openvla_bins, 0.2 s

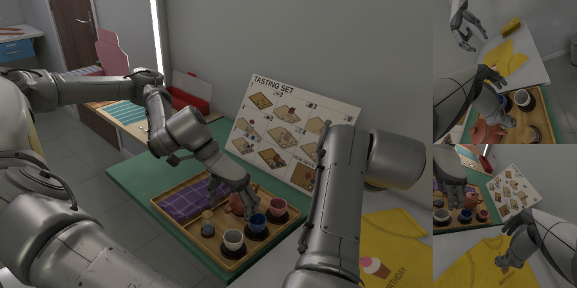R 254 136 704, 2 84 54, 8 -54 84, 60, tips 12 13 134, 26 88 136, 7 89 135, -11 43 71. L 34 160 840, 4 86 51, -90 -19 39, 79, tips 11 -3 134, 26 -98 135, 7 -98 136, -11 -43 71. Base. Camera 698, -2 -85 -52

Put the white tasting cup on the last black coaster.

128 128 128 128 128 128 148 128 128 128 128 128 128 128 128 128 128 128 128 121 94 139 128 128 128 195 128 128 128 128 128 128 128 128 128 128 128 129 128 128 128
